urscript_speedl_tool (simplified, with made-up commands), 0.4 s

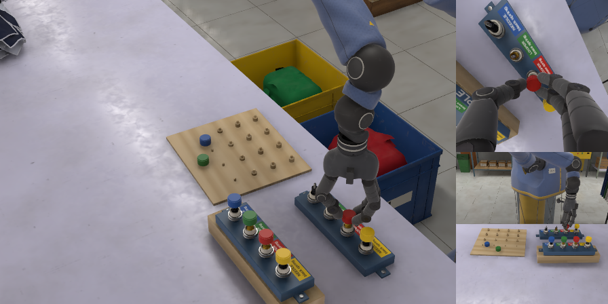R 209 1131 1199, 1 100 0, 99 -1 -17, 17, tips 0 -21 176, 15 19 178, -15 19 177. Base. Camera 2124, -3 62 78, 100 4 0

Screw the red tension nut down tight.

speedl(in_tool([0.004, 0.002, 0.000, 0.02, -0.01, 1.80]), a=5)
rq_move(251)
set_thumb([0.000, 0.000, 0.000])
set_index([0.000, 0.000, 0.000])
set_middle([0.000, 0.000, 0.000])
set_base([0.000, 0.000, 0.000])
